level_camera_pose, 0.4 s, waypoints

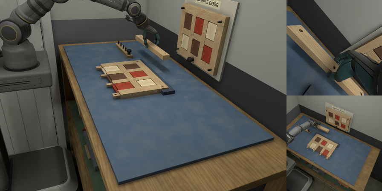R 57 382 1187, 1 100 1, 90 -1 43, 30, tips 13 24 104, 18 66 105, 4 67 105. Base. Camera 482, 3 49 87, 100 -6 0
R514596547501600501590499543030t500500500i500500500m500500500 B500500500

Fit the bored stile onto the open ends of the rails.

R492596511502600501591498541015t501513496i499490499m500498499
